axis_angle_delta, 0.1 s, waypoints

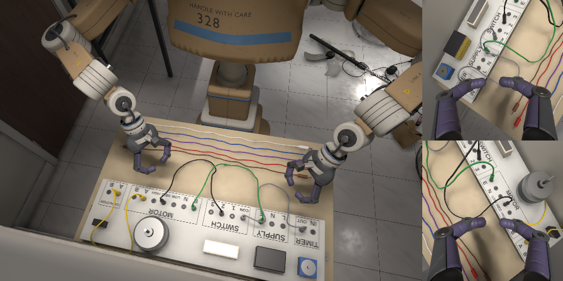R 493 -141 158, 34 35 -87, 85 -52 13, 21, tips 0 -19 130, 0 19 131. L 492 251 160, 35 -34 -87, -84 -53 -13, 21, tips 0 19 130, 0 -19 131. Base. Camera 738 98 890, -44 -13 -89, -20 98 -4

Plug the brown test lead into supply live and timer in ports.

right position: -4.1 -7.0 -1.1; rotation: -0.86 0.43 0.29 19.9; gripper: 2.2; thumb: 0.0 -0.1 0.0; index: 0.0 0.1 0.0
left position: -4.6 2.9 -1.4; rotation: 0.85 0.44 -0.29 19.7; gripper: 2.1; thumb: 0.0 0.2 0.1; index: 0.0 0.0 0.0
base: 0.0 0.1 0.0
